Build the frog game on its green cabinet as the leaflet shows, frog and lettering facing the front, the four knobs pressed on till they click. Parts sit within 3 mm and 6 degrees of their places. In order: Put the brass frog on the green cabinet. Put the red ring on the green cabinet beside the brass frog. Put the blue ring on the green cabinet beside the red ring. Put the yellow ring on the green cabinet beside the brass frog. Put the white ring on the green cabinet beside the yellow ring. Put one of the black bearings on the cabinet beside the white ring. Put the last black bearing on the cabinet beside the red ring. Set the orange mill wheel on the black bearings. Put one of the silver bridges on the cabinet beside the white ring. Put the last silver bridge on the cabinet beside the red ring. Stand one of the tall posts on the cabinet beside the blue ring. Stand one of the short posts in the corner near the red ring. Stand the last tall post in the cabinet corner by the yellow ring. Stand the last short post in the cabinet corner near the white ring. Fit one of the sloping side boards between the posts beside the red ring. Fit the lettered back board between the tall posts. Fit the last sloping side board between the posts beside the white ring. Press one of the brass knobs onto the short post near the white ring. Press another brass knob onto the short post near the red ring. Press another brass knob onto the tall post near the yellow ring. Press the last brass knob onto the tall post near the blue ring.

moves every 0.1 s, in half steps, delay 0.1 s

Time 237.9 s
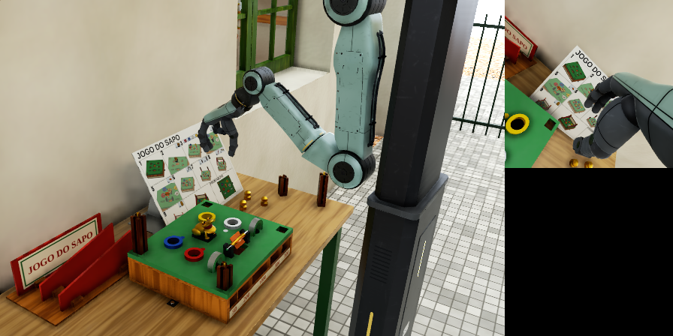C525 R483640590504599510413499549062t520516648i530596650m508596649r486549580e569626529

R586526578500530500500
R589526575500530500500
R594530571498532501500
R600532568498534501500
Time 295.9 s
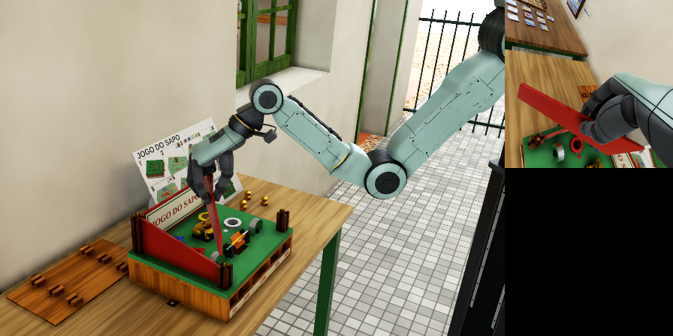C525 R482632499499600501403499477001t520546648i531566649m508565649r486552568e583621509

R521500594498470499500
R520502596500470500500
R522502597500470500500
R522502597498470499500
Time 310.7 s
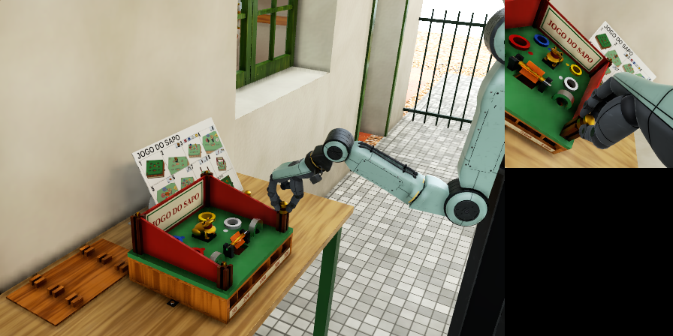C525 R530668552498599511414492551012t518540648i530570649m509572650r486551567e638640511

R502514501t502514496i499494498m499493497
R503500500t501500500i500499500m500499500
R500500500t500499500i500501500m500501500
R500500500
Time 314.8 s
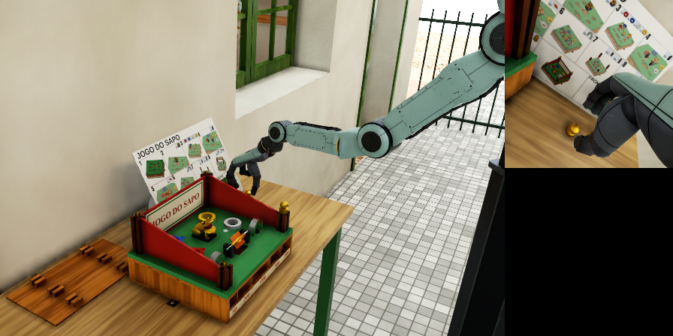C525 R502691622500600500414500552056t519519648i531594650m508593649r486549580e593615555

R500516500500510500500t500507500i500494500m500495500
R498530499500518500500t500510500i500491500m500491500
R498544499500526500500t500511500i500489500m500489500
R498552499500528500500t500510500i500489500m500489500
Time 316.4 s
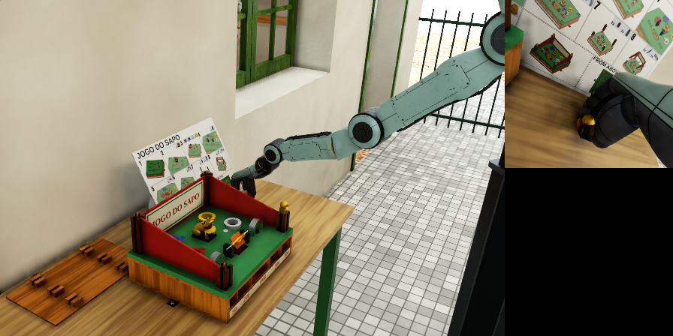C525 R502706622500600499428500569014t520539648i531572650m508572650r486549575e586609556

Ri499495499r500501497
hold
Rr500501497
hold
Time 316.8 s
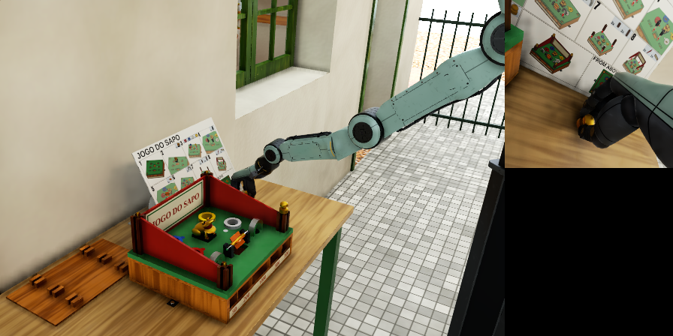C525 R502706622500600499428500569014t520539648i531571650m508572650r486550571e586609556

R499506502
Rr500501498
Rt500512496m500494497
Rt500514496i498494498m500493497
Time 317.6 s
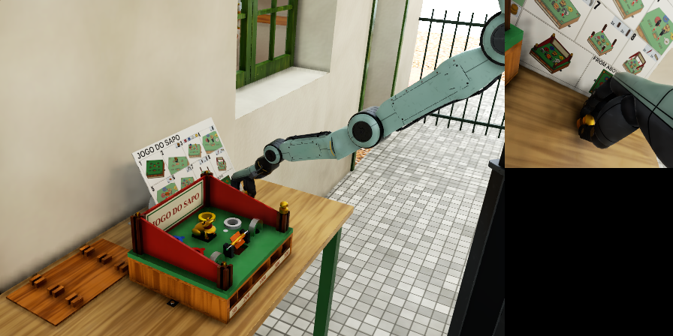C525 R502706622500600500428500569013t519539648i530571649m508572650r486551567e586609557

R498448499
R501434496503498500500
R500428493503496500500
R498422486500496500500
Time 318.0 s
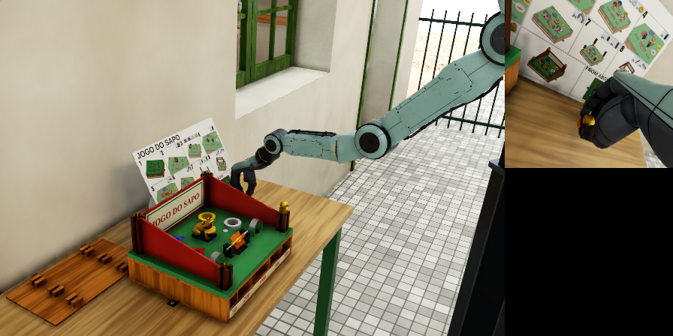C525 R502695622500600500428500569013t519540648i530571649m508572650r486551567e591616552

R496414478
R494406467500496500500
R494402449501494498500
R494408429
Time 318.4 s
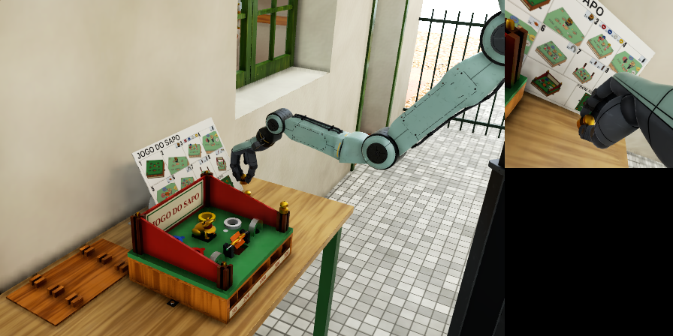C525 R501678618500600501426499568013t519540648i530571649m508572650r486551567e595621547

R491420413498496499500
R490440400498494499500
R489458389500494500500
R489478381500494497500
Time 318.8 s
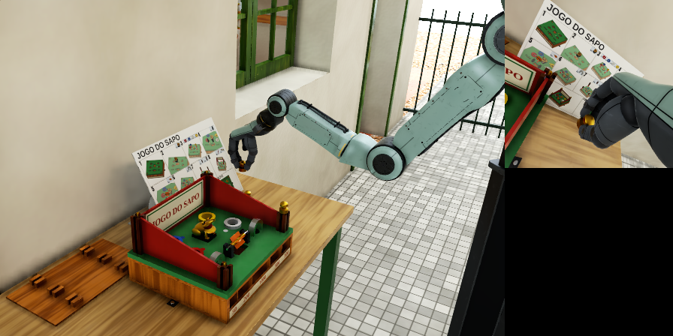C525 R500657599499600502423498564013t519540648i530571649m508572650r486551567e597625538

R488490379500496497500
R487498377500496500500
R488502376500494500500
R490502377
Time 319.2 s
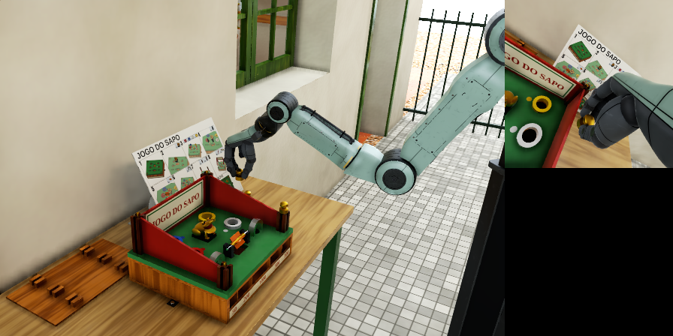C525 R498654572500600503421498562013t519540648i530571649m508572650r486551567e599629527

R490502377498496499500
R488504379498494499500
R490504380501494498500
R490502380500494500500
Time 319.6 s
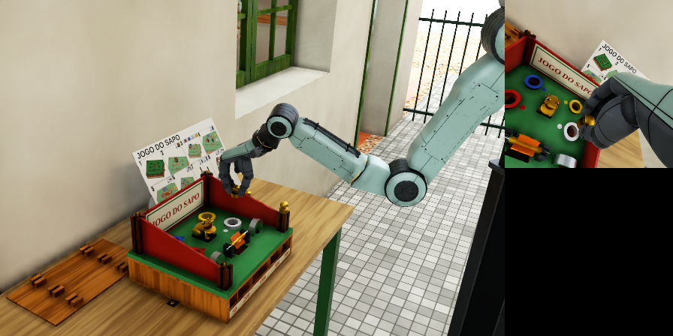C525 R495654545500600503419498559013t519540648i530571649m508572650r486551567e601631517

R488502379500494500500
R490504380
R490506380498496499500
R490510380498494499500
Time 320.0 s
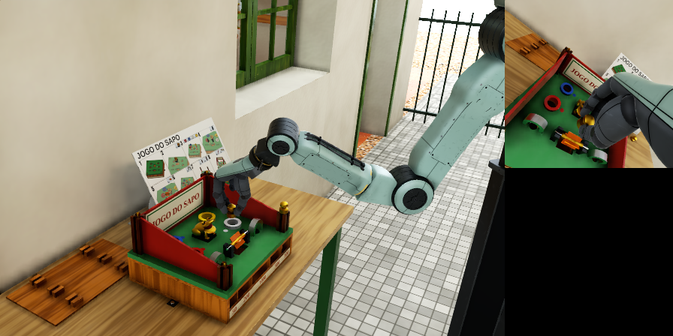C525 R493654518500600505417497556013t519540648i530571649m508572650r486551567e600631507

R490514380500494500500
R492524394500496500500
R494534419500496500500
R495538452
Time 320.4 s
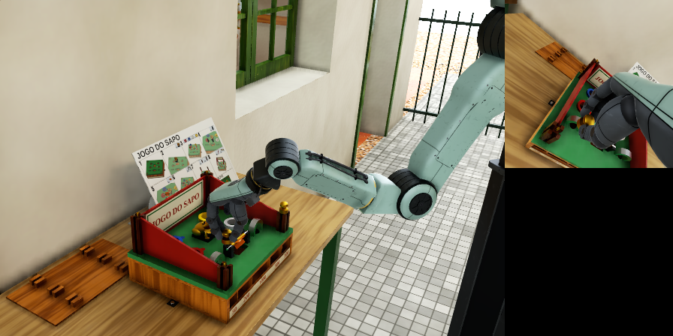C525 R491657492500600505415497553013t519540648i530571649m508572650r486551567e598629498

R498536482
R500524497
R502512501
hold
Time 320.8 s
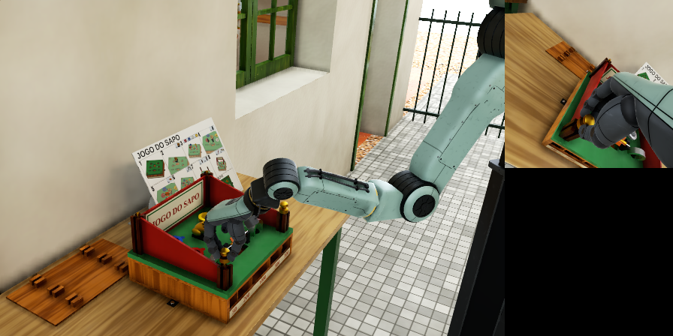C525 R490664486500600505415497552013t519540648i530571649m508572650r486551567e598629496

hold
hold
Rt501515496i499494498m500490496
hold
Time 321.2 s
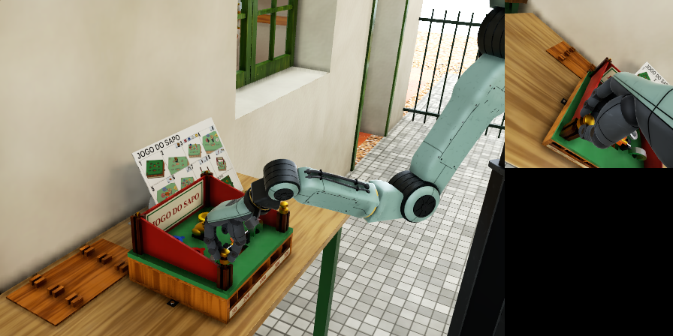C525 R491665486500600505415497552013t519540648i530571649m508572650r486551567e599629496

R500500500
hold
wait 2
R500502500503500500500
R501502498507498500500
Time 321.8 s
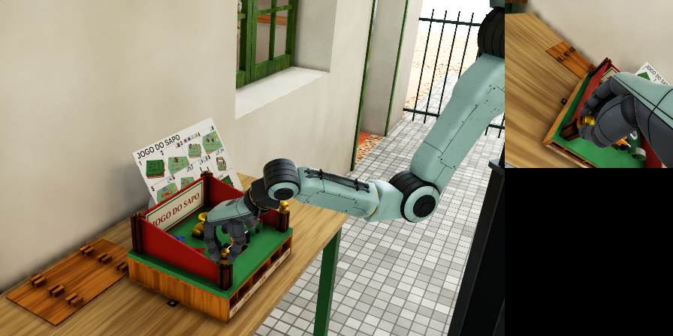C525 R491664486500600505415497552013t519540648i531571649m508572650r486551567e598629496

R501504498507498500500
R501510498504500501500
R500512500
R500514500
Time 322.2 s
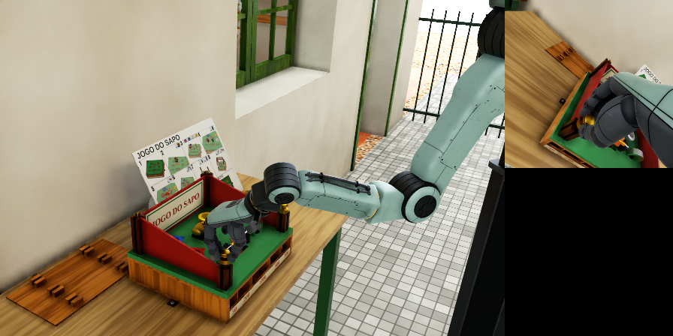C525 R491665486500600509414495551013t519540648i531571649m508572650r486551567e599629495

R500514500
R500512500
R500508500
hold
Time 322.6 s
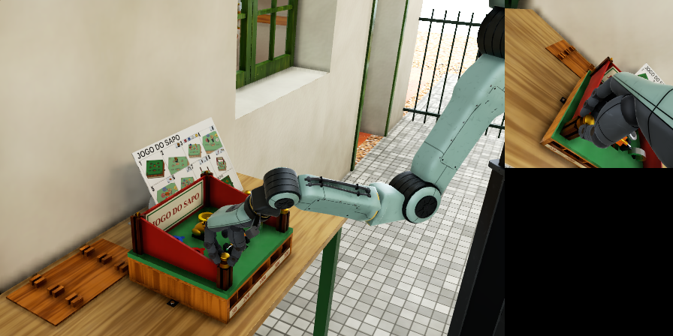C525 R491668486500600510414495551013t519540648i531571649m508572650r486551567e599630495

R500506500
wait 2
R500508500t502523492i498490497m499486493
R500512500t502525490i498489496m499485492
R500516500t502526490i498488496m499484492
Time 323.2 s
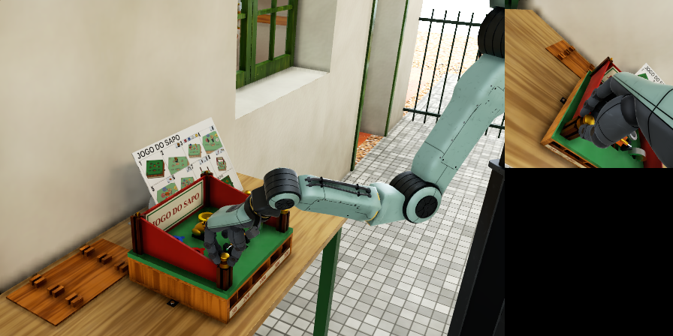C525 R491668486499600509414494551012t519540648i530571649m508572650r486551567e599630496

R501520498
R503524500t503525491
R502528501
R500528500
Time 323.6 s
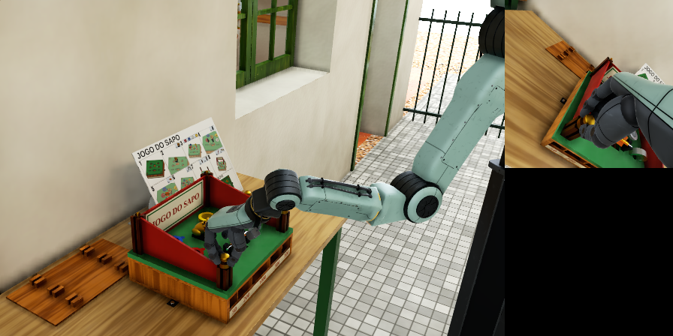C525 R491668486498600509414494551012t518540648i531570649m508572649r486551567e599630495

Rt504526490i498488496m499486494
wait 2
R502512501t503519494i498491497m500490496
R502500501t501505499i499498499m500497499
R500498500t500499500i500501500m500500499
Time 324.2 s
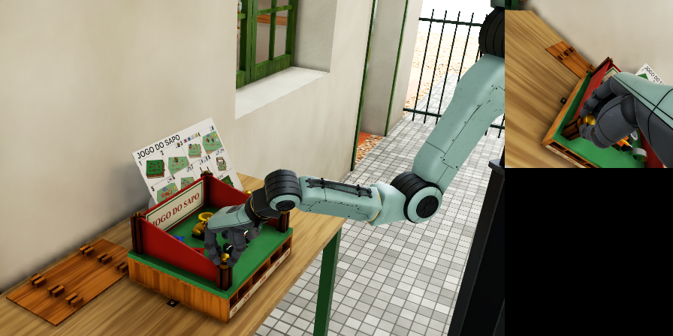C525 R491668486499600509414494551012t518541648i531570649m507572650r486551567e599630495

Rm500501500
R502500501t500499500i500501500m500501500
Ri500501500m500501500
Rt500497500i500503500m500503500
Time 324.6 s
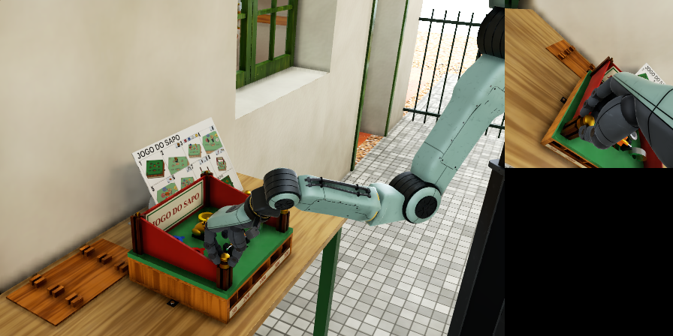C525 R491668486500600509414495551016t518538648i531572650m507574650r486551567e599630495

Rt501493500i500509500m500507500r500498504
Rt501492500i500510500m501507500r500497507
Rt501496500i500506500m501504500r500497508
R500498500r500499507
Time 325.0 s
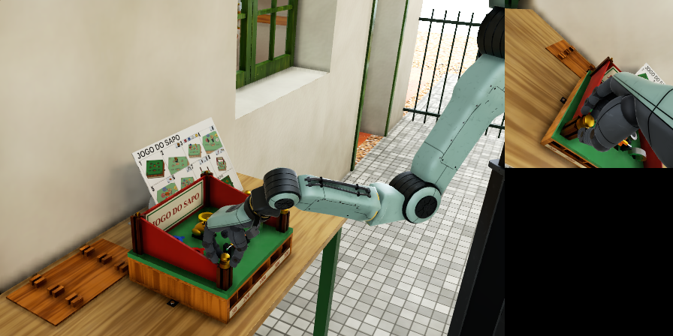C525 R491668486500600509414495551029t519532648i531579650m508580650r486549571e599630496

R500480500t501498501i500502501m500503500r500500505
R502458501t500494501i500506501m500506500r500500504
R510434510498498499500t500490500i500509500m500510500
R521420525t500490500i500510500m500510500
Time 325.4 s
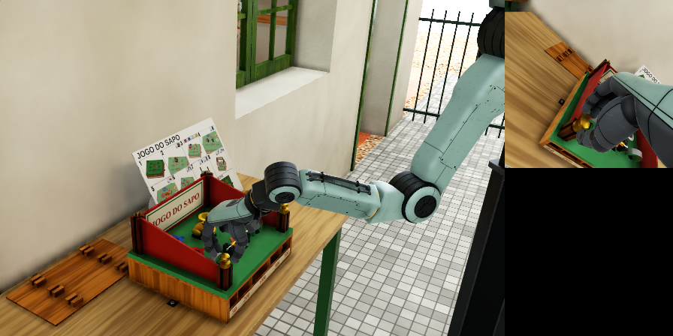C525 R491662486499600509414495551036t519529649i531584650m508584650r486548578e598629495

R545434554496498499500
R567456582494496498500i500504500
R581480597494496498500
R582494598496496499500
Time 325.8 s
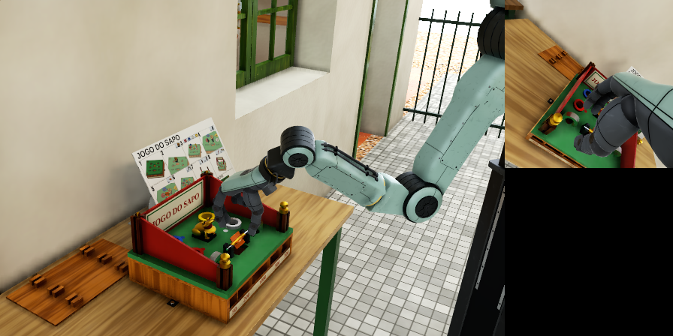C525 R500648497499600506413496549055t519519649i531593650m508594650r486548580e603632500

R572502586497498498500
R556504567498498496500
R537506544500498497500
R525506527
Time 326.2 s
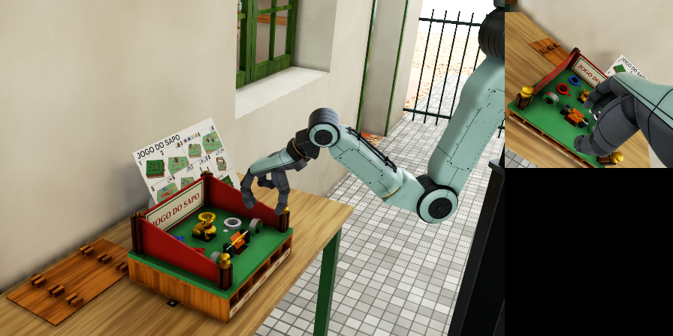C525 R516646515500600502412498547056t519519649i531594650m508594650r486548580e617637508

R514504515500500500500
R504502505
hold
R499502502
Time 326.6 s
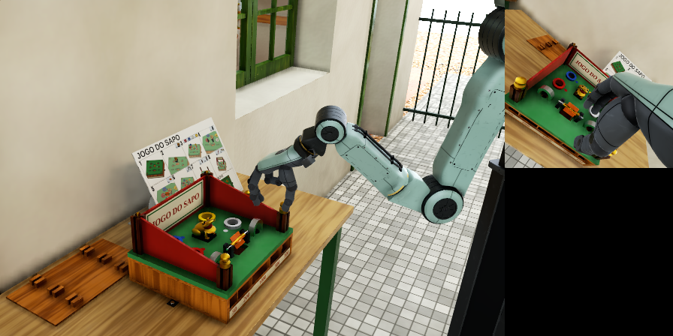C525 R519647519499600502411499546056t519519649i531594650m508594650r486548580e620638509

R500502500 B501500499
B503500495
B507500490
B512500484
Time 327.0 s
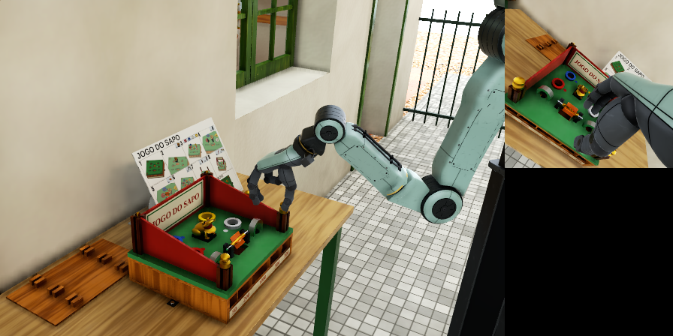C525 R519647520500600502412499547056t519519649i531594650m508594650r486548580e619638510

B517500479
B522500474
R497504501 B526500469
B529500465
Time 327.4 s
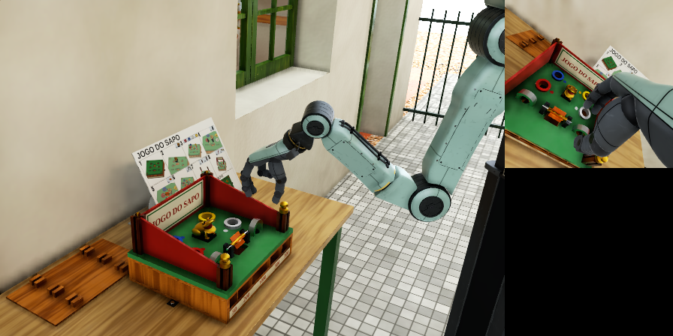C525 R513647531500600502416498555056t519519649i531594650m508594650r486548580e612638512

R499504502 B532500460
B536499453
B538499448
B540499445
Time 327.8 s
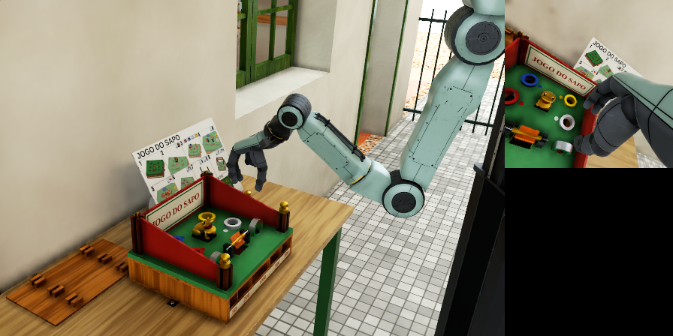C525 R502647550500600502425498567056t519519649i531594650m508594650r486548580e598638517

R499502502 B541499442
B542499438
B543499436
B543498435
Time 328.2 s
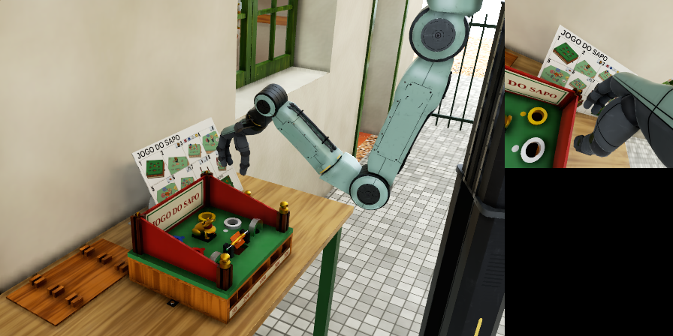C525 R493647577501600502439499579056t519519649i531594650m508594650r486548580e581638526

B542498436
B540499439
B538499442
B536499443
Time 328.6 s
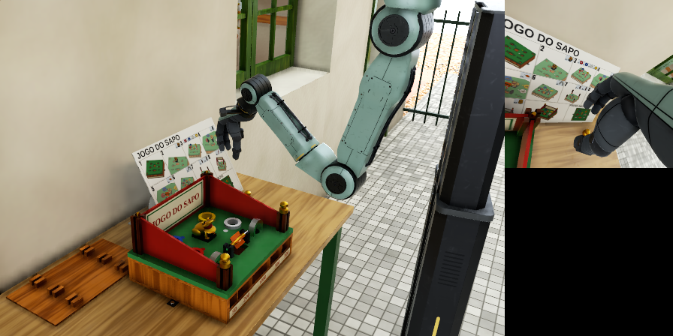C525 R489647606501600502456499590056t519519649i531594650m508594650r486548580e566638538

B533499447
B530499453
B526499459
B521499466
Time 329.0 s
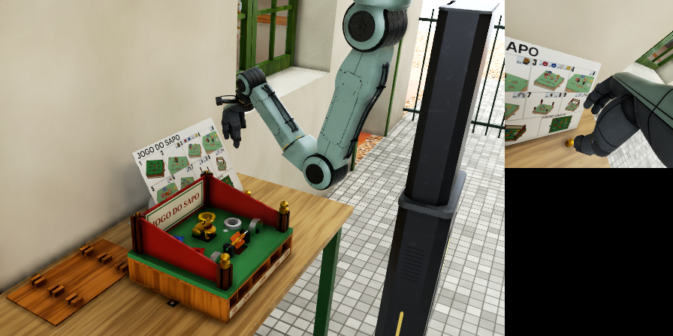C525 R491647627501600502470499595056t519519649i531594650m508594650r486548580e556638551

B517500473
R501500498 B513500481
R500502498 B508500487
R498502499
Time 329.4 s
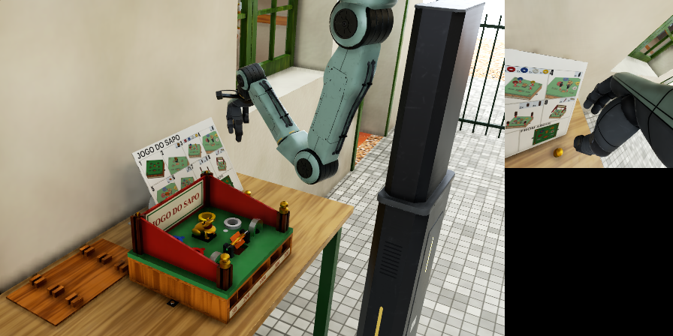C525 R494647641502600502479499598056t519519649i531594650m508594650r486548580e551638558

hold
hold
hold
hold
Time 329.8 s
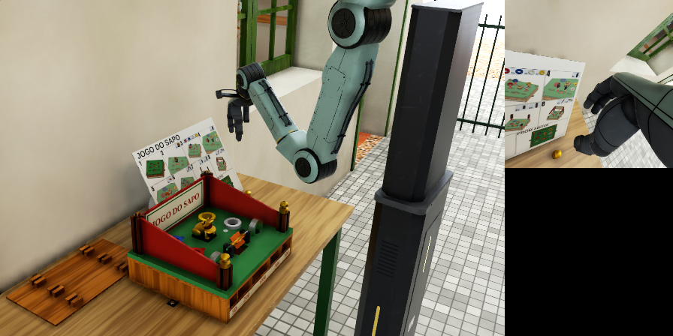C525 R494647642502600502480499598056t519519649i531594650m508594650r486548580e551638558

hold
R518502497
R539506491
R545532492498498501500
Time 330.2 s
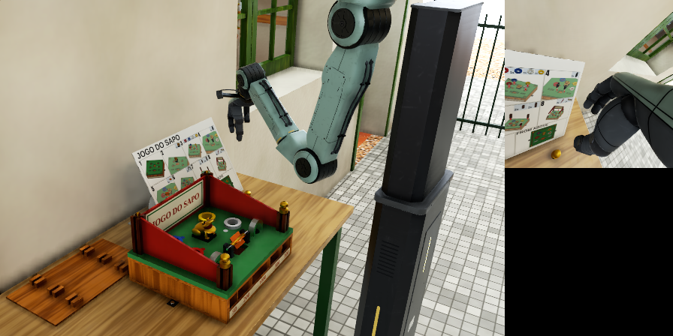C525 R494647643502600502480499598056t519519649i531594650m508594650r486548580e552638558

R540564493
R528592496500498500500
R514608498501498502500
R508614498
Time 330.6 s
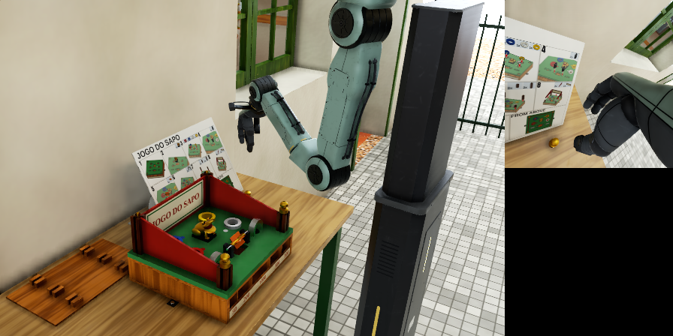C525 R504659641501600501479500598056t519519649i531594650m508594650r486548580e560640549

R506612498501498502500
R502596499
R500576500500498500500
R500554500
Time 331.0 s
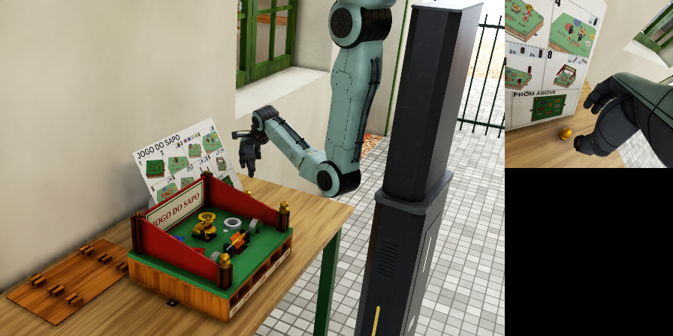C525 R505682641500600500477500597056t519519649i531594650m508594650r486548580e565640542

R500536500
R500518500501500502500
R500506500
hold
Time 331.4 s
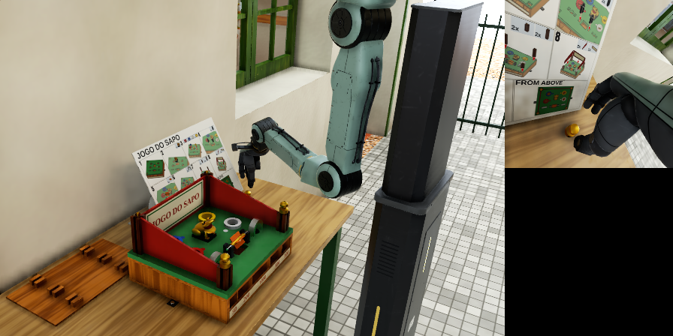C525 R505691641500600500477500597056t519519649i531594650m508594650r486548580e565640542

hold
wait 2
R499502498
hold
hold
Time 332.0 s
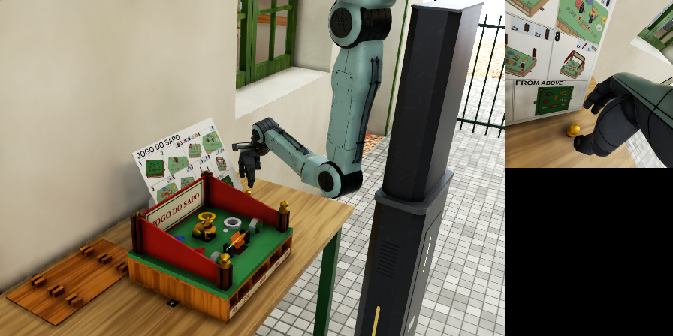C525 R505691641500600500477500597056t519519649i531594650m508594650r486548580e565640541

hold
R500516500t500505500i500496500m500496500
R500530500500502500500t500508500i500492500m500493500
R500544500t500511500i500489500m500490500
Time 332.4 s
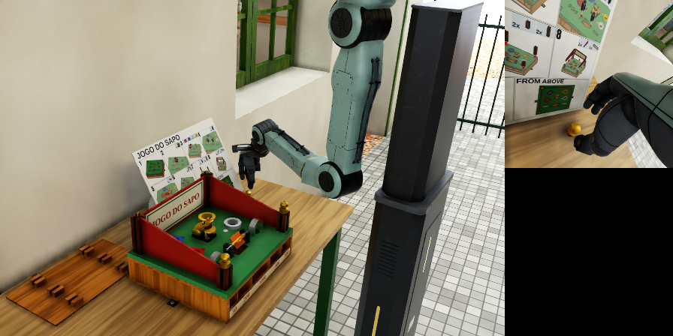C525 R505693640500600500477500597052t519521649i531592650m508592650r486548580e565640541

R500552500500502500500t500511500i500489500m500489500
R500548500t500511500i500489500m500489500
R500538500t500510500i500489500m500489500
R500528500t500510500i500489500m500489500
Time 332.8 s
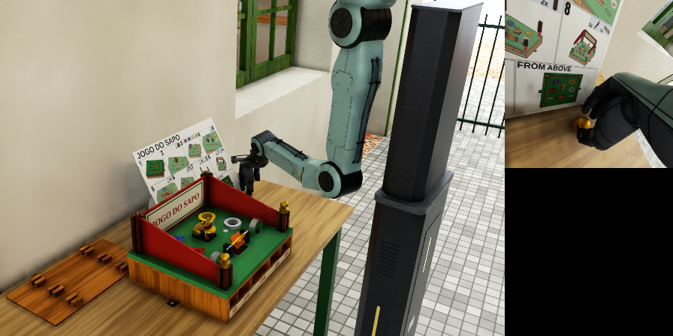C525 R505702640500600500478500598029t519533649i531580650m508580650r486548580e565640541

R500518500t500503500i500494500m500494500
Rt500501499i499498499m500499499
Rt501507497i499497498m500497498r500500499
R500504500t502515495i499495498m499495497r500500496
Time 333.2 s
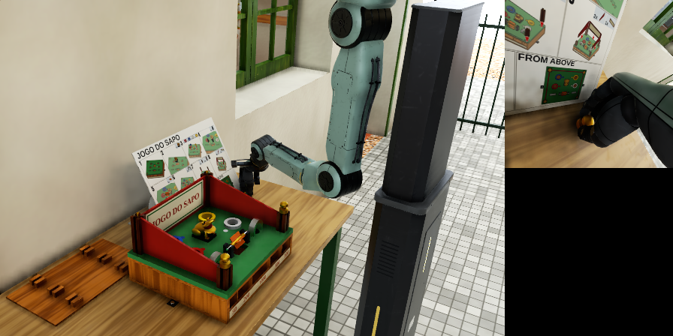C525 R505706640500600500478500598016t519537649i531572650m508573650r486548580e565640542

Rt502518495i499492498m499493497
Rt501514496i499494498r500500496
Ri499493497r500500497
Rr500500497
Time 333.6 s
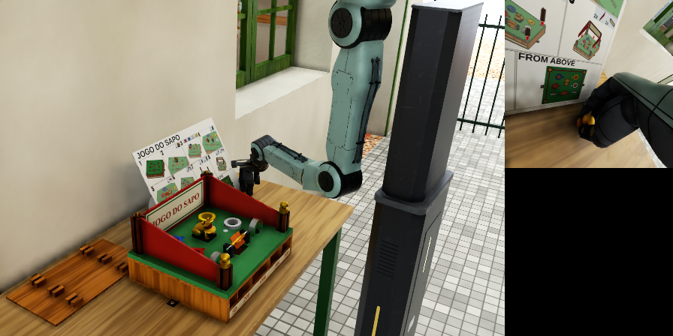C525 R505706640500600500478500598013t520540648i531572650m508573650r486548575e565640542

Ri498493498r500501497
Rr500501497
hold
R500500500i499493498r500501497
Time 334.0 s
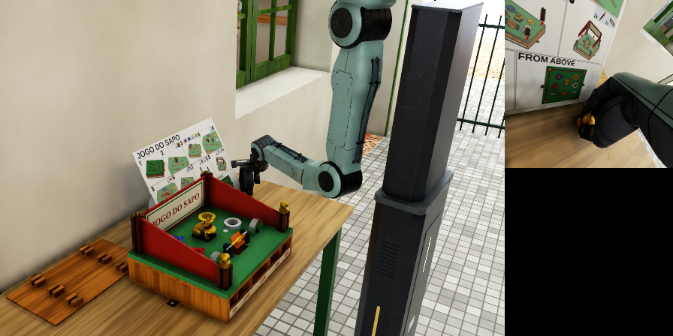C525 R505706640500600500478500598013t520540648i531572650m507573650r486549571e565640542

R500482500
R498460501500498500500
R498434499499492498500r500501498
R498414494501486498500
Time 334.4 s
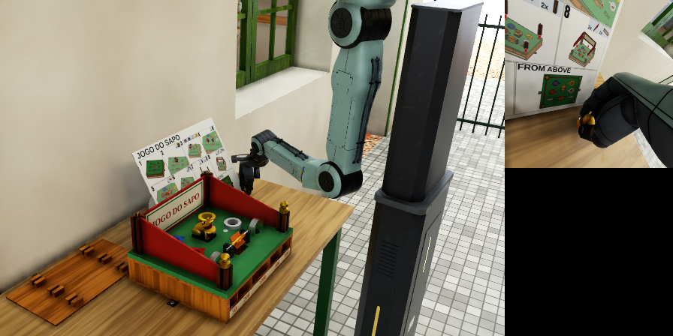C525 R505699640500600500477500597013t520540648i531571650m507573650r486550569e565640541

R495398491501484498500t501515495i498492497m500492496r500502499
R492388486501482498500
R485386477501482498500
R478390467499480498500m500492497
